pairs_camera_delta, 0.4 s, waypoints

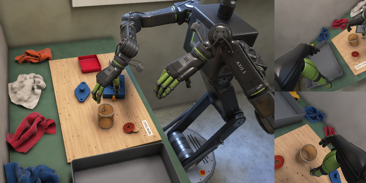R -126 17 1096, -10 75 65, -79 34 -51, 83, tips 15 -2 124, 24 95 126, 7 96 125, -10 40 66, -21 39 60. L 119 -12 856, -9 74 67, 94 -17 31, 96, tips 15 12 123, 21 -106 124, 4 -106 125, -13 -107 122, -28 -104 102. Base. Camera 926, 9 -74 -67

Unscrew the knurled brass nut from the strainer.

R: position x=+14 y=-116 z=+83 rotation rx=-0.3 ry=+4.1 rz=+3.8 grip=+1 thumb thumb_x=+0 thumb_y=-1 thumb_z=+0 index index_x=+0 index_y=+1 index_z=+0 ring ring_x=+0 ring_y=+0 ring_z=+0 little little_x=+1 little_y=+0 little_z=+0 | L: position x=+0 y=-1 z=+0 rotation rx=-0.2 ry=+0.0 rz=+0.0 | base forward=+0 left=+0 turn_left=+0.0
